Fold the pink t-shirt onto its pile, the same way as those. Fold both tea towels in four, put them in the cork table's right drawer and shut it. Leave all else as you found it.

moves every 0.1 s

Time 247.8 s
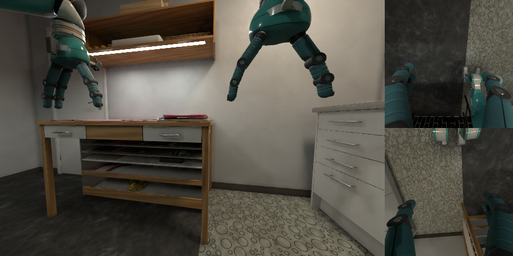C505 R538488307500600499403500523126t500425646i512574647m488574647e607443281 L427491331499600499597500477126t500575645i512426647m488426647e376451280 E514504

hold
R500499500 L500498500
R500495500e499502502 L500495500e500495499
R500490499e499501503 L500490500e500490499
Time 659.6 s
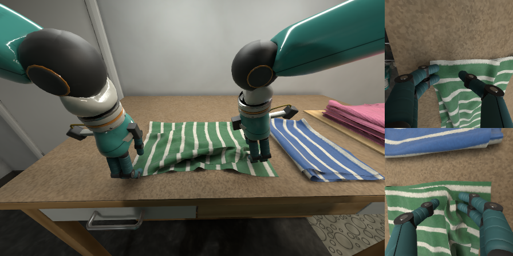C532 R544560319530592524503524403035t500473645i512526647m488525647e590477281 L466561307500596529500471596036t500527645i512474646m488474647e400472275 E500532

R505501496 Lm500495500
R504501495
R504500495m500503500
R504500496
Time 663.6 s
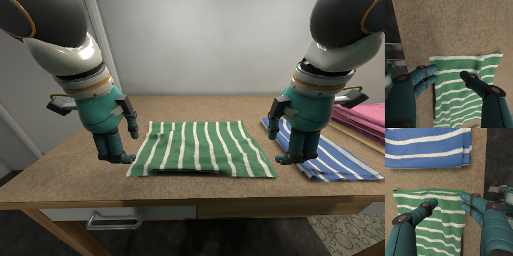C532 R550546306512596525501525403042t500470645i512529647m488530647e611467269 L464547307500596530500470596042t500530645i512471646m488470647e397462273 E500532

R491488500500498513500 L495488500
R495494500
L499499500
hold
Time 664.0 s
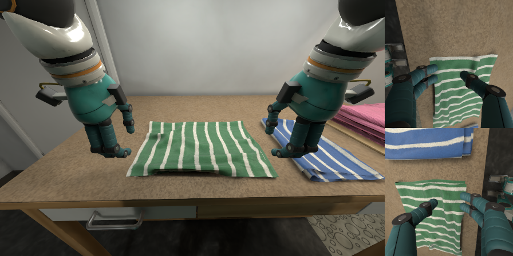C532 R548543306500597525500525403042t500470645i512529647m488529646e615466266 L463544307500596530500470596042t500530645i512471646m488471646e396461272 E500532

hold
B501500497
B506501488
B513502472
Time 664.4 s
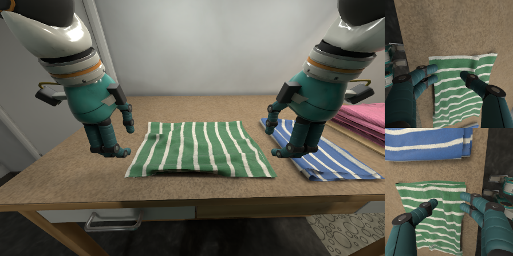C532 R548543306500597525500525403042t500470645i512529647m488529646e615466267 L463544307500595530500470595042t500530645i512471646m488471646e396461272 E500532

B521503457
B527504444
B531504436
B533504432
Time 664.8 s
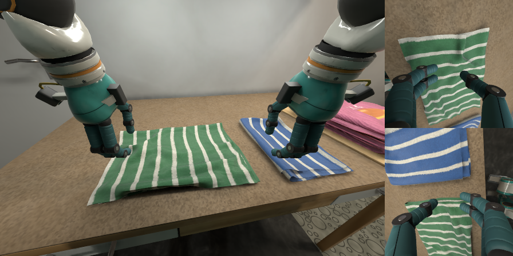C532 R548543306500597525500525403042t500470645i512529647m488529646e615466266 L463544307500596529500471596042t500530645i512471646m488471646e396460272 E500532

B533505433
B530505437
B525504446
L500500499 B519502459
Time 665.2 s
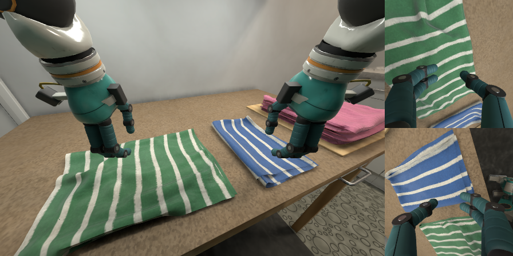C532 R548543306500597525500525403042t500470645i512529647m488529646e615465266 L463544307500596529500471596042t500530645i512471646m488471646e396460271 E500532

B513501474
B505501489
hold
hold
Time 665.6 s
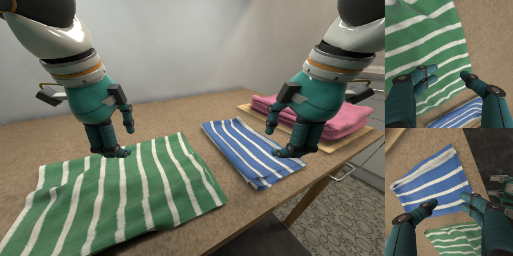C532 R548543306500597525500525403042t500470645i512529647m488529646e615465266 L463544307500596529500471596042t500530645i512471646m488471646e396460272 E500532

hold
hold
hold
hold
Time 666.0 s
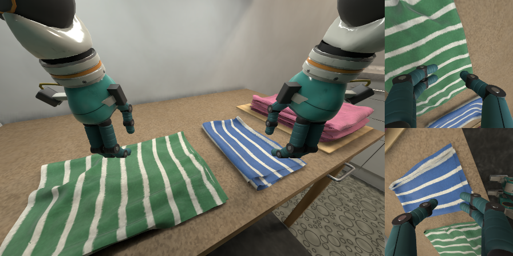C532 R548543306500597525500525403042t500470645i512529647m488529646e615466266 L463544307500596529500471596042t500530645i512471646m488471646e396461272 E500532

hold
hold
hold
R483498492499504501500t500497500i500502500m500503500 L493498500499504501500
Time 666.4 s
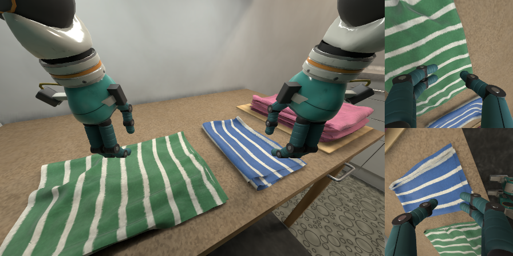C532 R547543305500597525499525403042t500470645i512529647m488529646e615466266 L463544307500596529501471596042t500530645i512471646m488471646e396461272 E500532

R466495484498508502500 L486495499497508502500
R459495482497509502500t500498500i500502500 L482495499496509502500
R459497482496509502500 L482497499497509503500
R460498482496509502500 L483497499497509503500
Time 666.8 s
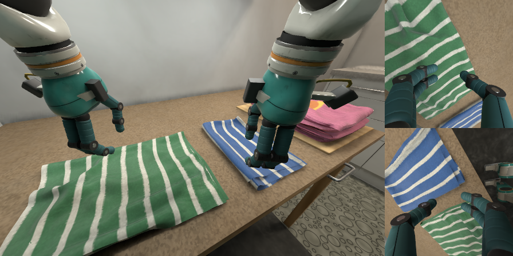C532 R532541298501598521487520403046t500468645i512531647m488531646e603468275 L456542307500597525513475596042t500530645i512471646m488471646e391458268 E500532

R461497482497509502500 L484497499497509503500
R461497482497509502500 L483498499497508502500
R461498482497509502500 L483499499496508502500
R461499482497509502500 L483499499496509503500
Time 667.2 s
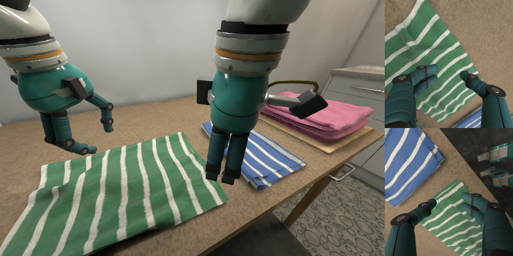C532 R512540289501599515472515405046t500468645i512531647m488531646e588471282 L448542306500598519528482594042t500530645i512471646m488471646e387456264 E500532

R461500482497509502500 L483498499497509503500
R461500483497509502500e461503509 L483499498497509503500
R461499483496509502500 L483500498497509503500
R462499483496509502500 L483500498497508502500
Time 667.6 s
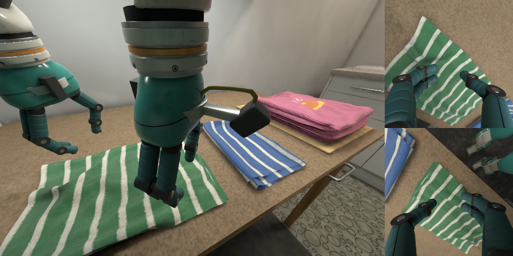C532 R495540281500600510458509410046t500468645i512531647m488531646e571473286 L440541305498599515542487590042t500530645i512471646m488471646e384454260 E500532

R462500483497508502500 L483500499496508502500e495494493
R461500483497508502500 L484499498496509503500
R461500483497509502500 L484499498497509503500
R462501483498511502500 L483501498497511502500
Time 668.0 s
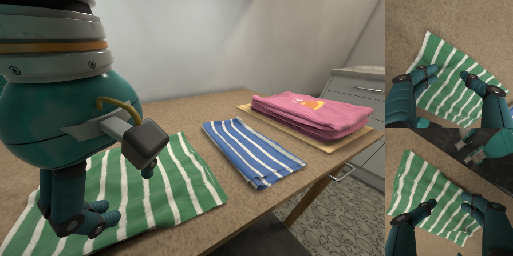C532 R478540274499600505446504416046t500468645i512531647m488531646e553476286 L433541304496599510554494584042t500530645i512471646m488471646e381453257 E500532

R462502483499513501500 L483502498497513500500
R462504484499514500500 L483504498498514499500
R462506484499515499500 L483506497498515499500
R462508484499516499500 L483508498498516499500
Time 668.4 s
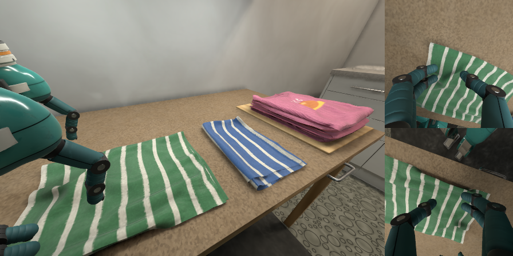C532 R461542266501600504429504430046t500468645i512531647m488531646e535479282 L426543303500600507572495570042t500530645i512471646m488471646e378453252 E500532

R462510484500516500500 L482509498499516499500
R462513484500516500500 L483511497498516499500
R462514484500515499500 L483512498498516499500
R463514484500515499500 L483513498498516499500
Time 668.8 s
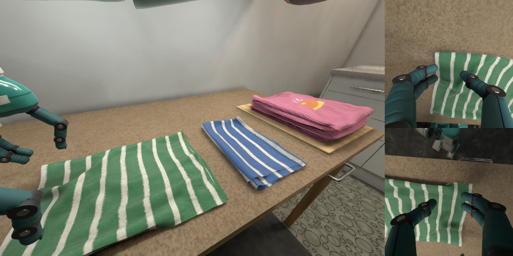C532 R444548259504600503414505449046t500468645i512531647m488531646e517483272 L418548302503600504586496550042t500530645i512471646m488471646e375455248 E500532

R466513485500515499500 L484512497498514499500
R479509491500509500500 L490507498499509499500
hold
R500500501
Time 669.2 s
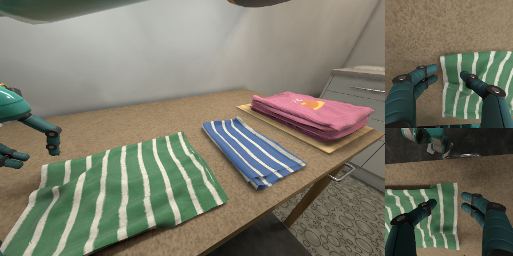C532 R437551256505600502409506459046t500468645i512531647m488531646e507485264 L414550301505600502591495541042t500530645i512471646m488471646e373456247 E500532

hold
hold
R500500500
R500500500
R500499500 L500499500
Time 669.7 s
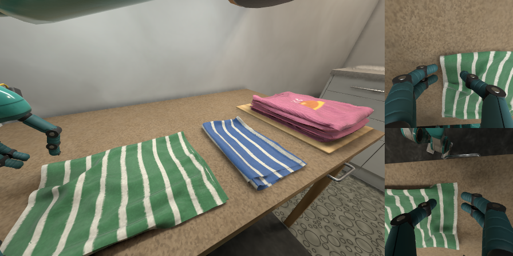C532 R437551256505600502409505459046t500468645i512531647m488531646e508485265 L415550301505600502591495541042t500530645i512471646m488471646e373456247 E500532

hold
hold
hold
Re499494501
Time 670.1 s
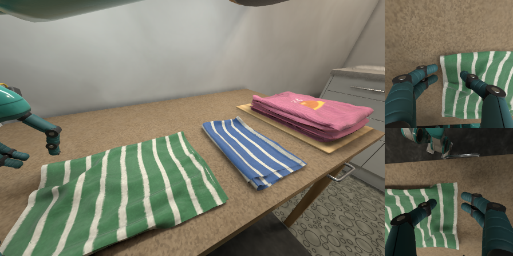C532 R437550256505600502409505459046t500468645i512531647m488531646e508485265 L414550301505600502591495541042t500530645i512471646m488471646e373456247 E500532

Re498488502
Re498485502
R499502500 L500502500
R499507501e498497499 L500507500
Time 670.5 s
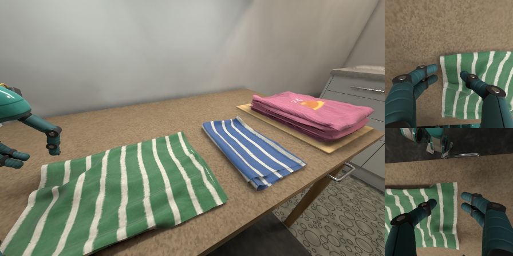C532 R436551256505600502409505459046t500468645i512531647m488531646e507480265 L414551301504600502591495541042t500530645i512471646m488471646e373456247 E500532

R500511501 L500512500
R500511502 L500514500
R500512501 L500513500
R500512501 L499513500e503503505
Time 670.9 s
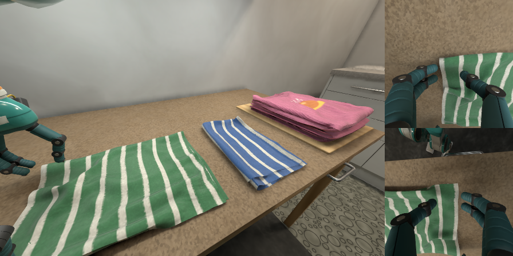C532 R437556257505600502409505459046t500468645i512531647m488531646e506481264 L414557301505600502591495541042t500530645i512471646m488471646e374459248 E500532

R500512501 L499513500
R500513501 L500513500
R499511501500501500500 L500512500
R499505500 L500506500
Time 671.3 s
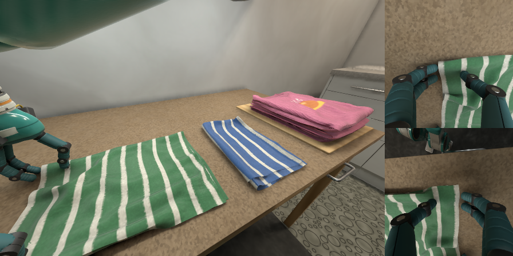C532 R436561257505600502409505460046t500468645i512531647m488531646e506485263 L414562301505600502591495541042t500530645i512471646m488471646e375461250 E500532

hold
hold
L500501500
R500502500 L500503500
R500504500 L500504500
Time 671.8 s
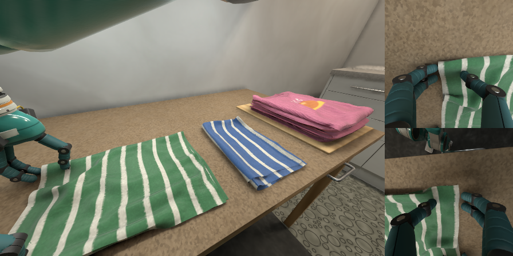C532 R436562257505600502408505460046t500468645i512531647m488531646e506485263 L414562301505600502591495541042t500530645i512471646m488471646e375462251 E500532

R500504500 L500504500
R500504500 L500503500
Ri500501500
R501502501 Li500500501m500500501
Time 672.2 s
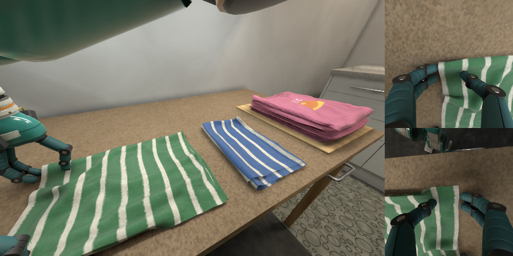C532 R436563257504600502408504460046t500468645i512530646m488531646e506486263 L414563301504600502591495541041t500530645i512471646m488471646e375462251 E500532

hold
Ri500502501
Rm500500501 L500502500
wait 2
R501501501t500505500i500496500m500495500 Lt500495500i500505500m500505500
R502501501 L502501501
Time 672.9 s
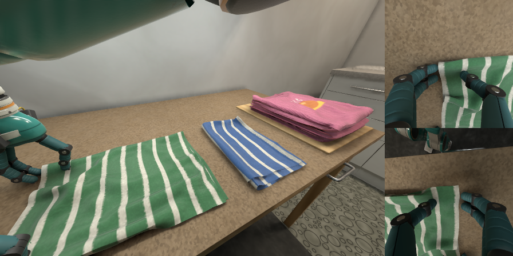C532 R436562257504600502408504460046t500468645i512531646m488531647e506486263 L414563301504600502591496541040t500529645i512472647m488472646e375462251 E500532

R503501502t500505500i500495500 L503501502i500505500
R504501502t500505500i500495500m500495500 L504501502t500495500i500505500m500505500
R504501502t500505500i500495500m500495500 L504501502t500495500i500505500m500505500
R504501502t500505500i500495500m500495500 L504501502i500505500m500505500
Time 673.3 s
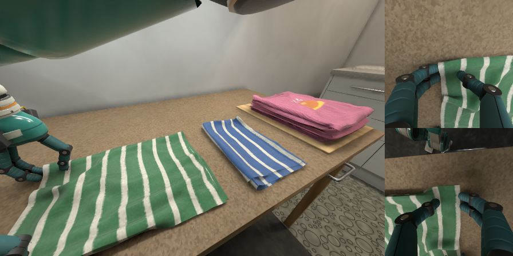C532 R437562257504600502408505460034t500475645i512525646m488528647e507485264 L415563301504600502591496541030t500523645i512475647m488477646e376462251 E500532

R504502502t500505500i500495500m500495500 L504501502t500495500i500506500m500505500
R504502502t500505500i500495500m500495500 L504501502t500495500m500505500
R504502503t500505500i500495500 L504501501i500506500m500505500
R504502503t500505500i500495500m500494500 L505502501t500495500i500506499m500505500
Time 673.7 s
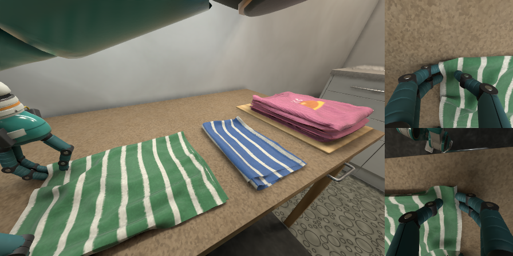C532 R438562258504600502409504460025t500481645i512520646m488527647e508485265 L416563302504600502591495541021t500518645i512478647m488481647e376462252 E500532

R505502503t500505500i500495500 L504501502t500495500i500506499m500505500
R505502502t500505500i500495500m500494499 L504501502t500495500m500505500
R505502502t500505500i500495500m500493499 L504501502t500495500i500505500m500505500
R504501502t500505500i500495500 L504501501t500495500i500505500m500506500
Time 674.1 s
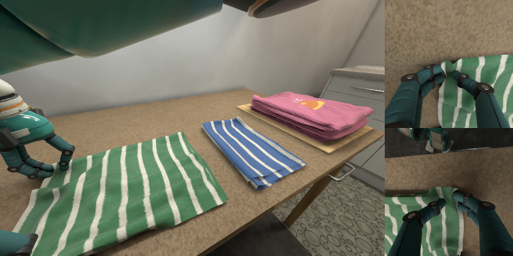C532 R440562259504600502409505460016t500486645i512516647m488523647e509485266 L417563303504600502591495541012t500513646i512483647m488484647e377463253 E500532

R504501502t500505500i500494500m500495500 L504502501t500495500i500505500m500507499
R504502502t500505500i500493499m500495500 L504502501t500495500i500506500m500507499
R503502502t500505500i500492499 L504502502t500494500i500506500m500507499
Rt500506500m500495500 L502501501t500494500i500507499m500507499
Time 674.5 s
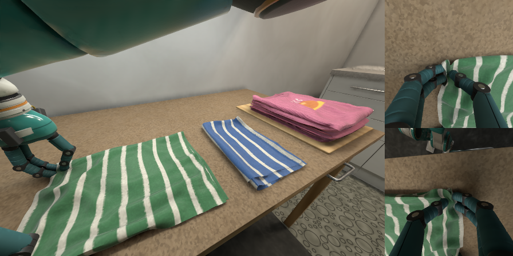C532 R441562259504600502409505460008t500491646i512514648m488518647e510485267 L418563303504600502591495541004t500508646i512485648m488488648e377463254 E500532

Rt500506500i500492499m500495500 Lt500494500i500508499m500507499
R502502501t500506500i500492499m500495500 Lt500499499i500509499m500508499
Rt500505499i500491499m500494500 Lt500494498i500506498m500506498
Ri500496498m500494499 Lt500487494i500512495m500511495
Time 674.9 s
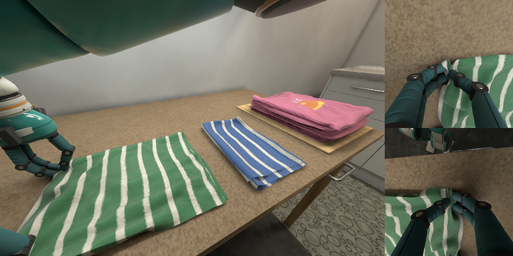C532 R441562259504600502408505460002t500495647i512513649m488514647e510485267 L419563303504600502591495541002t500508647i512487649m488490648e377463254 E500532

Rt500503498m500493499 Lt500480491i500516493m500515493
Rm500493499 Lt500478489i500518492m500517492
Rm500498499
Rt500509496i500491497m500493497 Lt500482490m500516493
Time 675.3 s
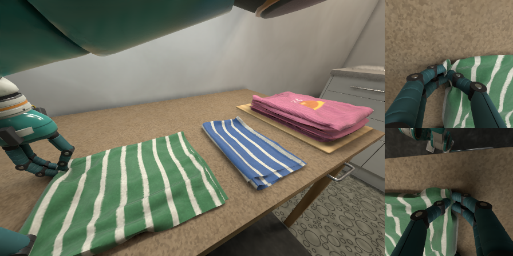C532 R441562259504600502409505460001t500495646i512513648m488513647e510485267 L419563303504600502591495541000t500504646i512487648m488491647e377463254 E500532

Rt500515493i500487495m500489495
R501501501t500519490i500483493m500485494
L500501500
Rt500518490
hold
L500501500
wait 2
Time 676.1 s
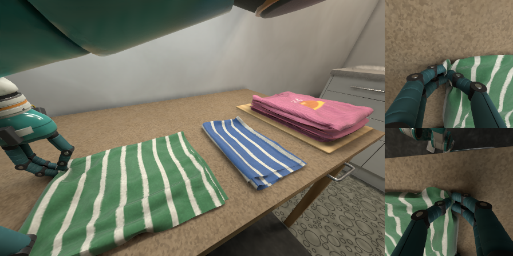C532 R441562259505600502409505460000t500497646i512513648m488512647e510485267 L419562303504600502591495541000t500504646i512488648m488491647e377463254 E500532

R501494500499499501500 L501495500500500501500
R503488501498499503500 L502488500500500503500
R503485501498500504500 L503485501500500504500
R503485501499500503500 L504485501500500504500
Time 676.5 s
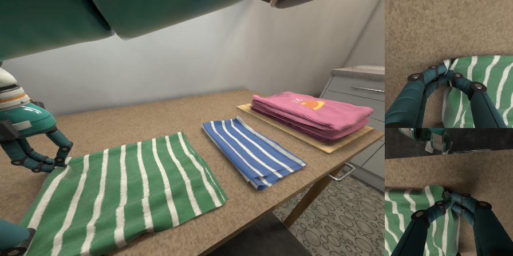C532 R442558260501600500409501459000t500497646i512512648m488512647e514483270 L419558303501600502591498541000t500503645i512490648m488491648e377460254 E500532

R504485501499500503500 L504485501499500504500
R504485502498500504500 L504485502499500504500
R505485503498500504500 L506486502499500504500
R506486503498500503500 L507486503499500504500
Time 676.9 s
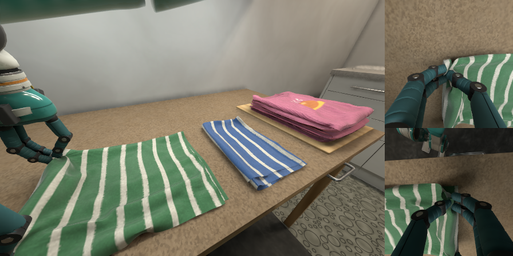C532 R444551260496600498409495459000t500497646i512512648m488512647e519481274 L421552304495600501591504541000t500503645i512490648m488491648e379458255 E500532

R507486502498500503500 L507486503499500505500
R507488502498500503500 L506487503500500504500
R504493502 L504493502500500502500
R501498501499500501500 L501498501
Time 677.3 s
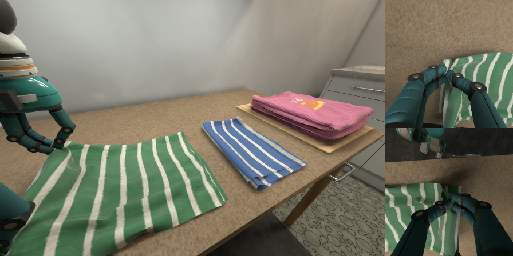C532 R446546261491600496409491460000t500497646i512512648m488512647e524479277 L424546305489599501591509541000t500503645i512490648m488491648e381456258 E500532

hold
hold
hold
E502500
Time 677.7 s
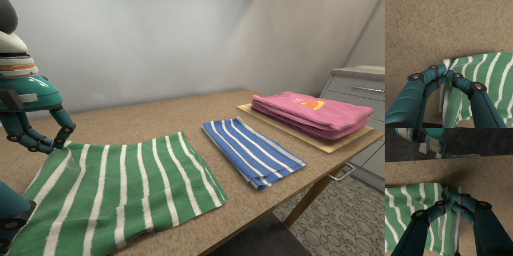C532 R447546261491599495409490460000t500497646i512512648m488512647e525479277 L424546305489599501591509541000t500503645i512490648m488491648e382456258 E500532

E517504
E545512
E576521
E597527
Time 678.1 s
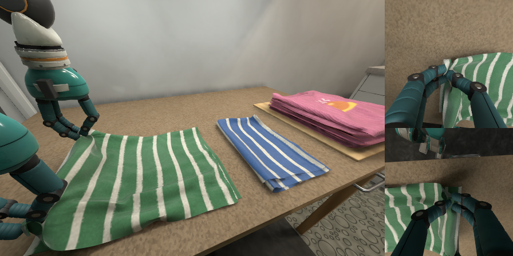C534 R453545270490599497404490474000t500497646i512512648m488512647e532479273 L437545317490599502596509526000t500503645i512490648m488491648e388455277 E509534

E599527
E580522
E548513
hold
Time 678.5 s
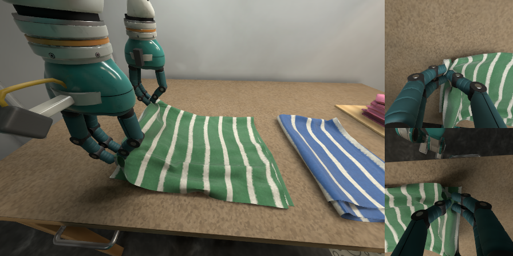C540 R471543285490599500401490510000t500497646i512512648m488512647e547476260 L473543335491599506599509490000t500503645i512490648m488491648e413452315 E530540

hold
hold
hold
hold
hold
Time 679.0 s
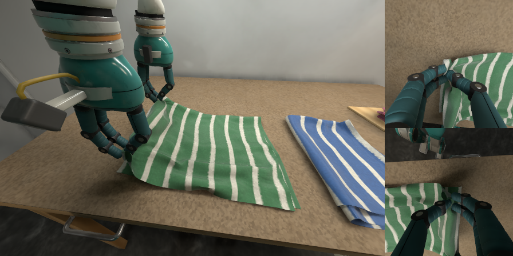C541 R473543286490599501401490513000t500497646i512512648m488512647e548476259 L476543335491599506599509487000t500503645i512490648m488491648e416452317 E531540

R500505500500500499500 L499505500
R499510501500500498500 L497510500499500498500
R498513501500500497500 L496513500
R499513501500500497500 L496512501499500498500
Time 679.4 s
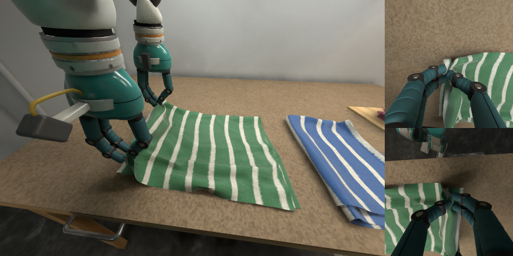C541 R472547286493600501401493513000t500497646i512512648m488512647e545478259 L475547335493600505599507487000t500503645i512490648m488491648e415454317 E531540

R499513501500500497500 L497512500499500497500
R499513502500500498500 L497511500499500497500
R499512501500500498500 L496512500499500498500
R499513501500500497500 L496512500499500498500
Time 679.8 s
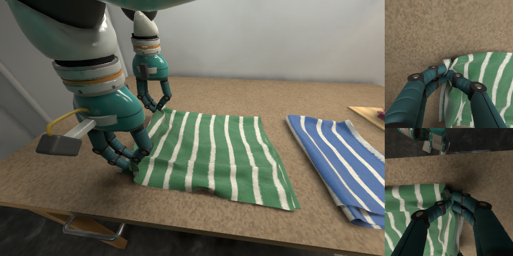C541 R472553287497600500401497513000t500497646i512512648m488512647e542480259 L473553335497600503599503487000t500503645i512490648m488491648e413457317 E531540

R499513501500500497500 L497512500499500498500
R499511501500500498500 L497511501499500498500e499502500
R500507501e495499500 L498507500499500498500
R500503500500500499500e497497500
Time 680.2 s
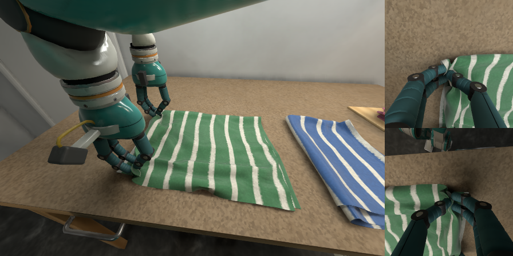C541 R472556288500600501401500513000t500497646i512512648m488512647e539481258 L472556335500600502599500487000t500503645i512490648m488491648e412458317 E531540

L500500500
hold
hold
R499501500m500486494
R497501501t500507495i500492496m500494497
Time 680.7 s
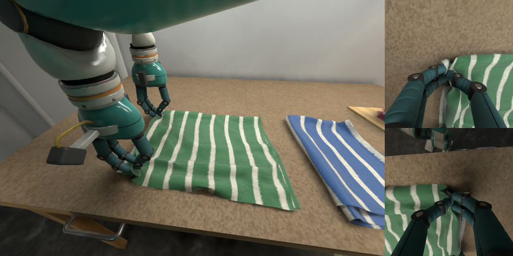C541 R471556287500600500401500513000t500497646i512512648m488512647e538481258 L472556335500600502599500487000t500503645i512490648m488491648e412458317 E531540

R496501501t500486499i500508498m500509499
R497502500t500473500i500519499m500520500
R497501500t500469500i500522500m500522500
R497500500t500478500i500516500m500515500
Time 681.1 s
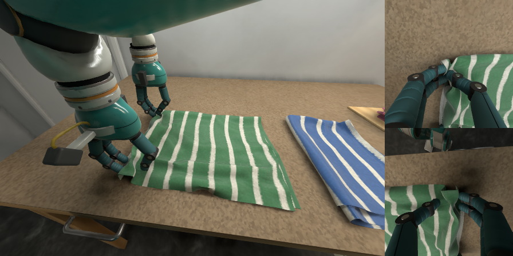C541 R470557288500600500401500513041t500471645i512529647m488529647e536481258 L472556335500600502599500487000t500503645i512490648m488491648e412458317 E531540

R497500500t500491500i500507500
R497500501m500502500
R497500501
R497500500
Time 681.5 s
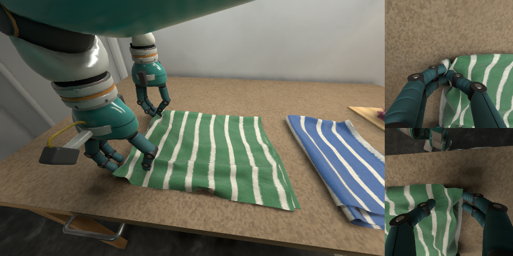C541 R469557288500600500401500513050t500466645i512533647m488533646e535481258 L472556335500600502599500487000t500503645i512490648m488491648e412458317 E531540

R497500500
R497500501
R497500501
R497500500
